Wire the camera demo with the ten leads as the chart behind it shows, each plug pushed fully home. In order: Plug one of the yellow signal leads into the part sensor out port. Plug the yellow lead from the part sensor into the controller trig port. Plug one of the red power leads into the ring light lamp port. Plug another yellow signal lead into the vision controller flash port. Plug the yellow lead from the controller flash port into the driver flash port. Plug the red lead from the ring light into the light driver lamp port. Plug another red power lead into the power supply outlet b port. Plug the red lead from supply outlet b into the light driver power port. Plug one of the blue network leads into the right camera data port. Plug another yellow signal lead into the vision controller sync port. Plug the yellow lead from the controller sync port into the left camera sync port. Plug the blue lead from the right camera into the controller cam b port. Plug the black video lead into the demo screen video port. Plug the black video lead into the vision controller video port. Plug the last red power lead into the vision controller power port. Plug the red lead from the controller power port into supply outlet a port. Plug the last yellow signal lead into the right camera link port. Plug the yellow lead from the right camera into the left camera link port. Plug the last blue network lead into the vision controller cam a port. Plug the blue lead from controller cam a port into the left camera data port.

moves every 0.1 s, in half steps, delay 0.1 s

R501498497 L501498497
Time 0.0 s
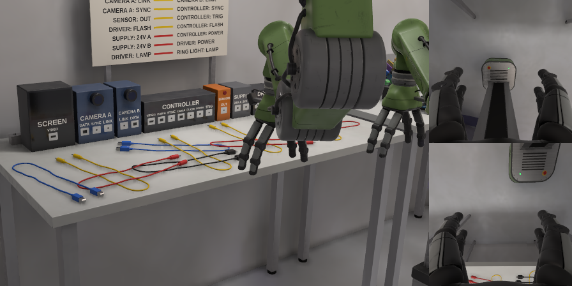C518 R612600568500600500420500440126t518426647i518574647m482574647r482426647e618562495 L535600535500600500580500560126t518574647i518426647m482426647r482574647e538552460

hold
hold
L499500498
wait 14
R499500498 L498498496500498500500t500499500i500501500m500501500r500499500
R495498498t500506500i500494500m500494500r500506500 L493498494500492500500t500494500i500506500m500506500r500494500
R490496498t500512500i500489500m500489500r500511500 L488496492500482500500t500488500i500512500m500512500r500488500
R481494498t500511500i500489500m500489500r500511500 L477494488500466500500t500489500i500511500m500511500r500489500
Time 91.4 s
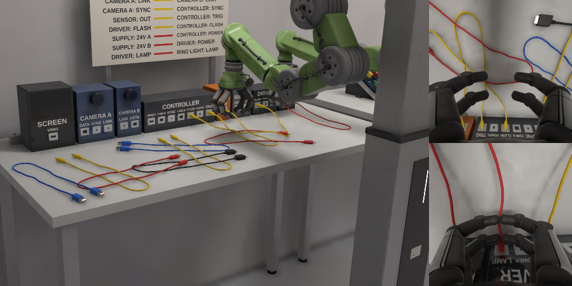C518 R568629777499600501418500443000t518492631i518506631m482509631r482491630e617570717 L517616691500600500420500441040t518528630i518473630m482473630r482527630e560577633

R496496506t500506496i500491494m500491495r500508495
R499496503t500507496i500490494r500509495
R502498499i500489493m500490494r500510494
R503500497t500508495m500489493
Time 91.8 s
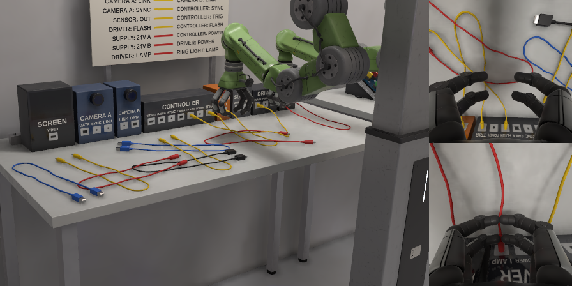C518 R568629777499600501418500443000t518492631i518506631m482509631r482492630e618571717 L517616692500600500420500440040t518528630i518473630m482473630r482527630e560577633

Ri500487492m500488493r500511493
Rt500509494i500487491r500512492
Ri500486491m500487492r500513492
Rt500506496i500490494m500491495r500509495
Rt500505497i500492495m500493496r500507496
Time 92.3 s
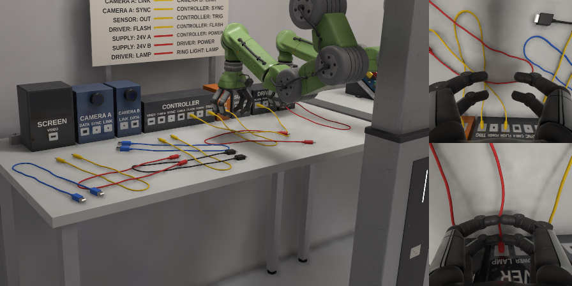C518 R568629777499600502417500444000t518492631i518506631m482508630r482492630e618571716 L517616692500600500420500440040t518528630i518473630m482473630r482527630e560577633

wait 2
R503500497
hold
Ri500491495m500492496
Rt500507496i500490494m500491495r500509495
Rt500508495i500488493m500489494r500511494
Rt500505496i500491494m500492495r500508495 L504498500500506500500
Rt500495498i500503497m500503498r500497498 L508500503500516500500
Rt500484501i500517499m500515500r500485500 L514502507500532500500
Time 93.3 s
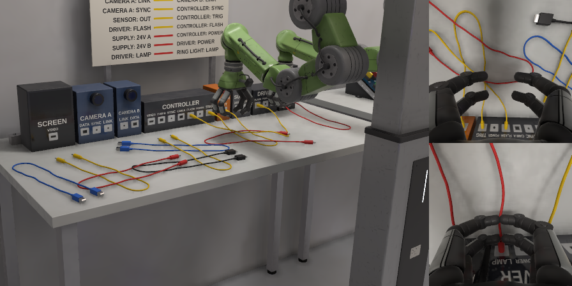C518 R568629777499600502417500444000t518493631i518506631m482509630r482492630e618571716 L517616692500600500419500442040t518528630i518473630m482473630r482527630e560577633

Rt500481501i500522500m500519501r500481501 L521504512500550500500
R503498497t500485501m500516502r500484502 L527504516500562500500
R503498497 L528504518501568502500
R504494494t500498500m500503500 L529506520502572499500
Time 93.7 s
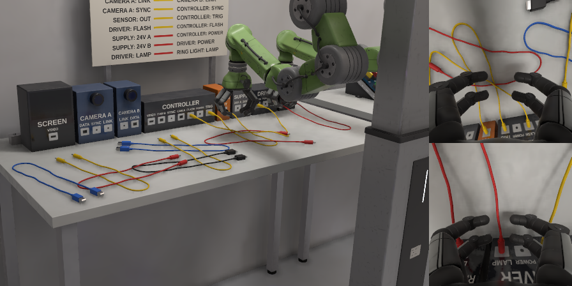C518 R569629776499600502417500444035t518474631i518525630m482525631r482475631e618571716 L521617695500600499404500473040t518528630i518473630m482473630r482527630e561576633

R506488493 L529506520502572499500
R508482490 L530506517500570500500e504502505
R511474486 L532506516500570500500e503508507
R526472486497496499500 L532504516502572499500e503508505
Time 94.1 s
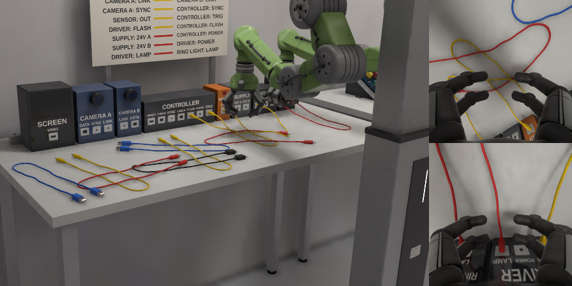C518 R570627775499600502417500444041t518472631i518528630m482528631r482472631e619571714 L527619699500600499404500527040t518528630i518473630m482473630r482527630e562575633

R548476489497490499500 L532504516502572499500
R570482494499484498500 L531506514500570500500
R590488499499478498500e520502491 L533506514500570500500e504504505
R600490502499476498500e544514482 L533506514502572499500e504506505
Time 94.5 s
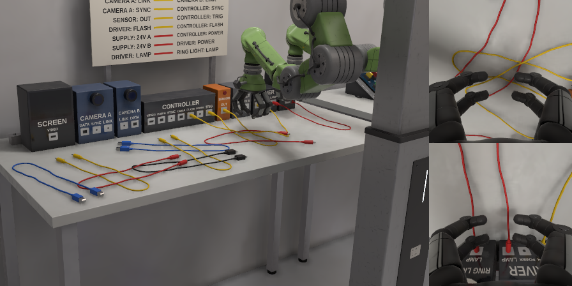C518 R579622773499600501422500438041t518472631i518528630m482528631r482472631e625570711 L534620703500600499432501573040t518528630i518473630m482473630r482527630e563576634

R603492503500474500500 L531506514502572499500e504500505
R601492504500474500500 L531506514500570500500
R602492506499474498500 L532504516502572499500
R599494505499476498500 L531506514502568499500
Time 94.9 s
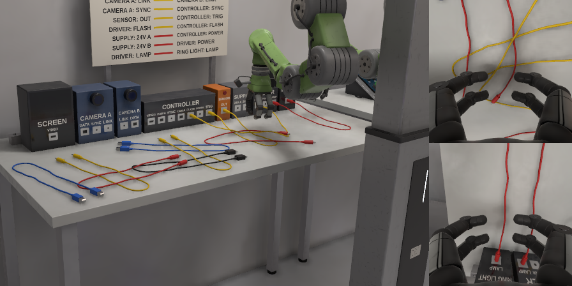C518 R601620774499600501435500424041t518472631i518528630m482528631r482472631e635573705 L541622707500600499480501598040t518528630i518473630m482473630r482527630e564576635

R594494503499476498500 L531508514500564500500
R579492504499480498500 L533510514500552500500
R554494504499486498500 L534514513502534499500
R531498501499492498500 L531516510502520499500
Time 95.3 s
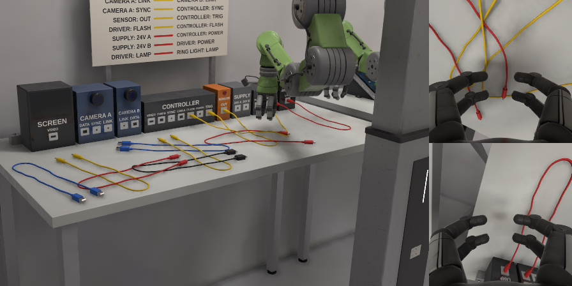C518 R621619775499600500449499414041t518472631i518528630m482528631r482472631e641574703 L548624710500600499527501596040t518528630i518473630m482473630r482527630e565575637

R513498499 L522514505
L512508501
hold
hold
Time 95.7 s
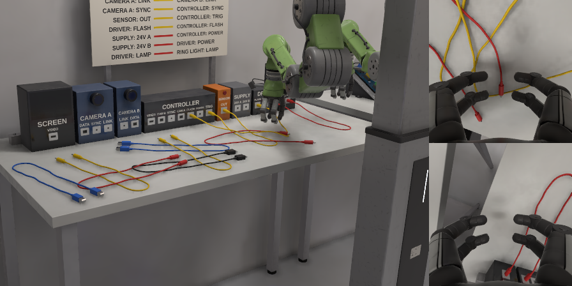C518 R625619776499600500452499412041t518472631i518528630m482528631r482472631e642575703 L553627712500600499536501593040t518528630i518473630m482473630r482527630e565576638

L501498497
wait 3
R499498498
hold
R498498496
hold
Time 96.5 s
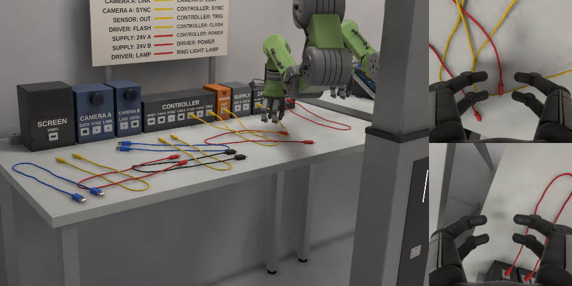C518 R625619776499600500452499412041t518472631i518528630m482528631r482472631e642574703 L553627712500600500535500594040t518528630i518473630m482473630r482527630e565576637

hold
L501506497t500496500i500503500m500503500r500497500
L502516499t500494500i500505500m500505500r500495500
L502524499503498501500
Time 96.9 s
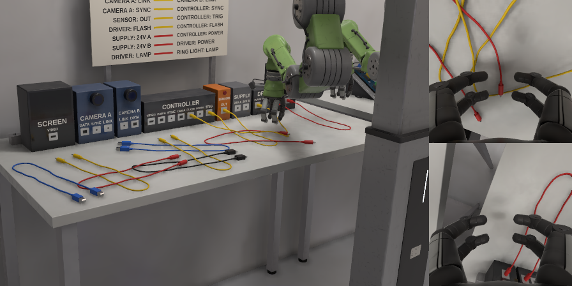C518 R625619776499600500452499412041t518472631i518528630m482528631r482472631e642574703 L553627712500600500535500594038t518527630i518473630m482473630r482527630e565576637

L502530499t500497500i500505500m500505500r500495500
L504532498i500505500m500505500r500495500
L501528497t500498500i500505500m500505500r500495500
L501522497500498500500t500497500i500505500m500505500r500495500
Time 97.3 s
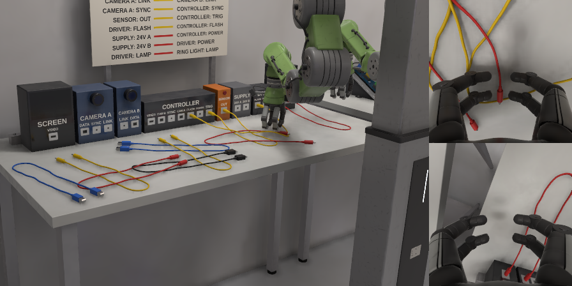C518 R625619776499600500452499412041t518472631i518528630m482528631r482472631e642574703 L553634713500600500535500594027t518522630i518479630m482479630r482521630e566580637

L499518498t500497500i500505500m500505500r500495500
L499510498t500496500i500505500m500505500r500495500
Lt500496500i500505500m500505500r500495500
L501500497t500496500i500505500m500505500r500495500
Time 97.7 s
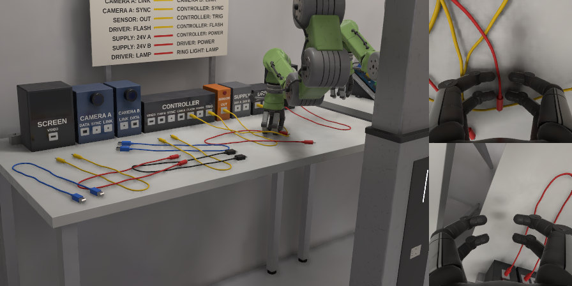C518 R625619776499600500452499412041t518472631i518528630m482528631r482472631e642574703 L553638713500600500534500594017t518518630i518485630m482485630r482515630e566581637

Lt500496500i500505500m500505500r500495500
Lt500496500i500505500m500505500r500495500
Lt500496500i500505500m500502500r500500501
Lt500496500i500505500m500499500r500501500
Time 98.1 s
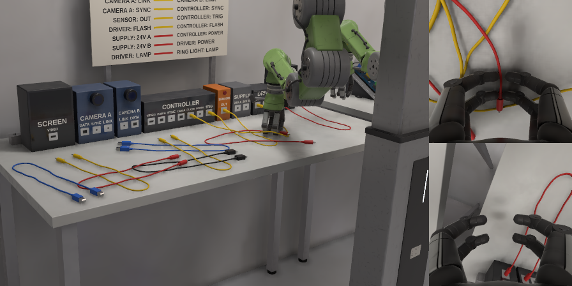C518 R625619776499600500452499412041t518472631i518528630m482528631r482472631e642574703 L554638713500600500534500594006t518513631i518491631m482490631r482510631e566581636

Lt500495500i500505500
Lt500495500i500505500
Lt500495500i500506500
Lt500498498i500504497m500504498r500496498
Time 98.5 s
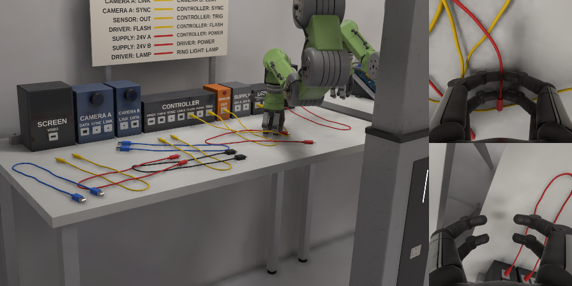C518 R625619776499600500452499412041t518472631i518528630m482528631r482472631e642574703 L553638713500600500534500594000t518509632i518494632m482489631r482511631e566581636

Lt500493495i500511493m500510495r500490495
L499496498t500489492i500516488m500515491r500485491
L499486498t500490493i500515490m500513492r500487492
L501468497t500494496i500510494m500508496r500492496
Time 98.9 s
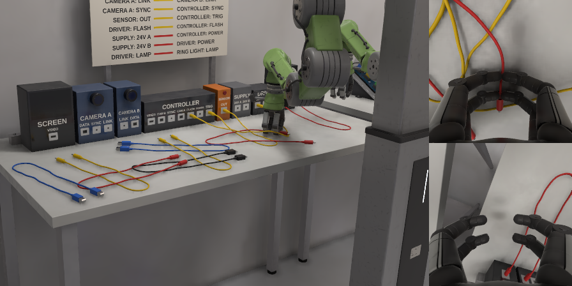C518 R625619776499600500452499412041t518472631i518528630m482528631r482472631e642575703 L553637713500600500534500594000t518509631i518495631m482492630r482508630e566581636

L501456497t500495497i500508495m500506497r500494497
L501458497i500509494m500507496
L499466498t500493495i500511493m500509495r500492495
L499480498t500495497i500509495m500507497r500494497
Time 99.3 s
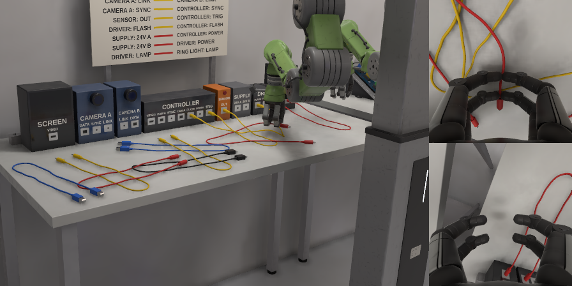C518 R625619776499600500452499412041t518472631i518528630m482528631r482472631e642574703 L554630712500600500534500594000t518509631i518495631m482491630r482508630e566578637

hold
hold
Lm500507496
L500498500
L498492505500494500500
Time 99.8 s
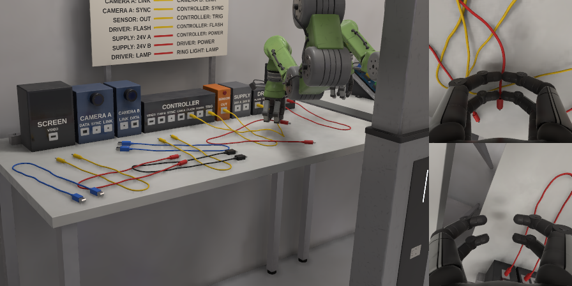C518 R625619776499600500452499412041t518472631i518528630m482528631r482472631e642574703 L553627712500600500534500594000t518509631i518495631m482491631r482508630e566577637

L494484511500482500500
L488476523500464500500
L485472529500448500500
L485474529500434500500t500494496r500493495
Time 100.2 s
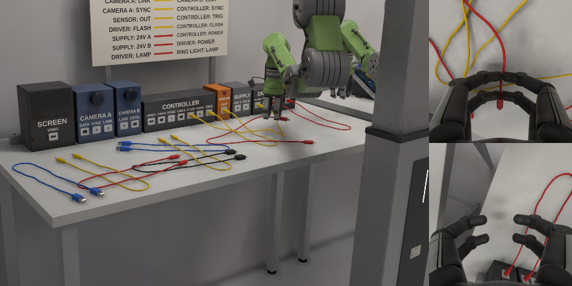C518 R625619776499600500452500412041t518472631i518528630m482528631r482472631e642574703 L552624716500600500520500598000t518509631i518495631m482491631r482508630e565576641

L487476528500426500500t500493496i500511494m500509495r500492495
L490482527500422500500
L491486528503422501500i500511493r500491495
L491490528503422501500t500492495i500512492m500510494r500490494
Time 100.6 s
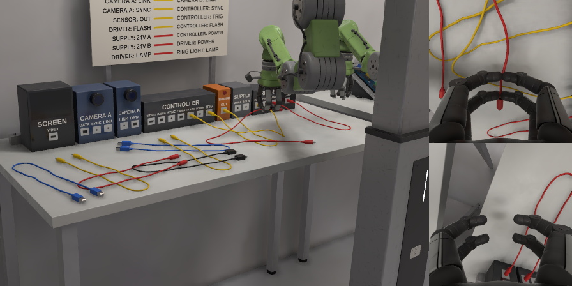C518 R625619776499600500452500412041t518472631i518528630m482528631r482472631e642574703 L549620722500600499466501594000t518509631i518495631m482492630r482508630e563575649

L493492528500422500500i500513492m500511494r500489494
L496496530500422500500t500491494i500513491m500512493r500489493
L495500533502420499500t500490494i500514491r500488493
L496502535502420499500t500490493i500515490m500513492r500487492
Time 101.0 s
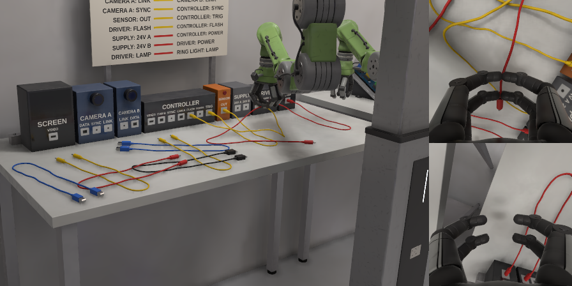C518 R625619776499600500452500412041t518472631i518528630m482528631r482472631e642574703 L547618729500600499419500559000t518509631i518495631m482492630r482508630e562577657

L498504534500422500500t500489493i500516489m500514491r500486491
L499508536501422502500
L498510538503422501500m500515491r500485491
L499514540502422499500
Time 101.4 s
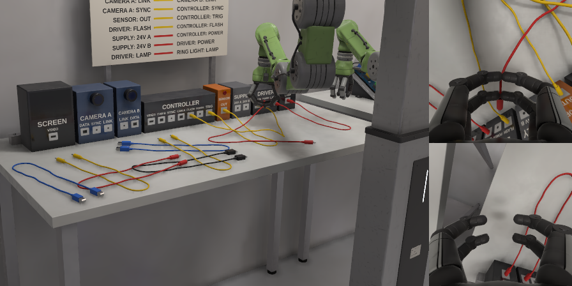C518 R625619776499600500452500412041t518472631i518528630m482528631r482472631e642575703 L547620738500600499400500503000t518508631i518495631m482492630r482508630e560579665

L497520541502426499500
L492524539503440501500
L488524536503458501500
R499498498 L485522529503478501500
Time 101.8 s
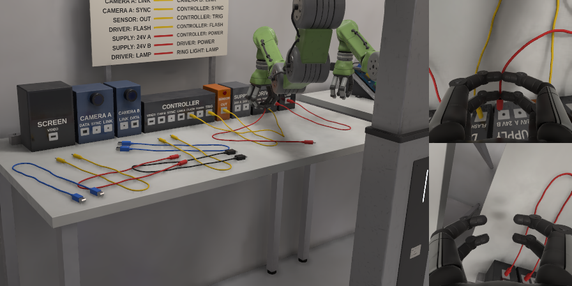C518 R625619776499600500452500412041t518472631i518528630m482528631r482472631e642575703 L546624747500600499413499451000t518508631i518495631m482492630r482508630e559581674

L486516522504492500500
L488510512
L492504506
Lt500490493i500515490m500513492r500487492
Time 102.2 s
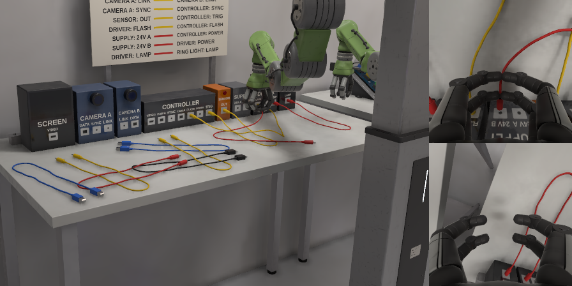C518 R625619776499600500452499412041t518472631i518528630m482528631r482472631e642574703 L543628753500600500418500442000t518508631i518495631m482492630r482508630e557580678

Lt500493496i500510494m500508496r500492496
Lt500494497i500509495m500507497r500493497
Lm500507496r500493496
hold
